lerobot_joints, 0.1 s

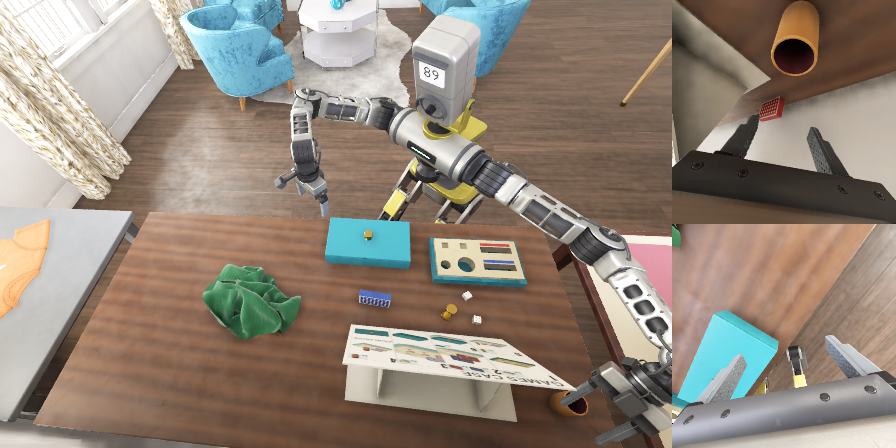R joints 112 29 -94 85 -71 98 -123, 471 -123 934, 0 0 -100, 0 -100 0, 110. L joints 133 91 -115 50 -68 75 -51, 405 701 914, 69 -11 -71, 15 99 0, 68. Torso joints 243. Base. Camera 776 415 1674, -33 -47 -82, -76 65 -6
{"right_j1.pos": 111.9, "right_j2.pos": 29.3, "right_j3.pos": -94.0, "right_j4.pos": 85.5, "right_j5.pos": -71.5, "right_j6.pos": 98.2, "right_j7.pos": -123.1, "right_grip.pos": 100, "left_j1.pos": 132.9, "left_j2.pos": 90.8, "left_j3.pos": -114.8, "left_j4.pos": 49.8, "left_j5.pos": -67.8, "left_j6.pos": 74.7, "left_j7.pos": -51.4, "left_grip.pos": 61, "t1.pos": 242.7, "forward.pos": 0.0, "left.pos": 0.0, "turn_left.pos": 0.0}

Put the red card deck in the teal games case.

{"right_j1.pos": 111.9, "right_j2.pos": 29.3, "right_j3.pos": -94.0, "right_j4.pos": 85.4, "right_j5.pos": -71.5, "right_j6.pos": 98.2, "right_j7.pos": -123.2, "right_grip.pos": 100, "left_j1.pos": 128.9, "left_j2.pos": 89.0, "left_j3.pos": -117.6, "left_j4.pos": 48.5, "left_j5.pos": -59.4, "left_j6.pos": 68.7, "left_j7.pos": -54.7, "left_grip.pos": 61, "t1.pos": 242.7, "forward.pos": -0.1, "left.pos": -0.2, "turn_left.pos": 0.0}
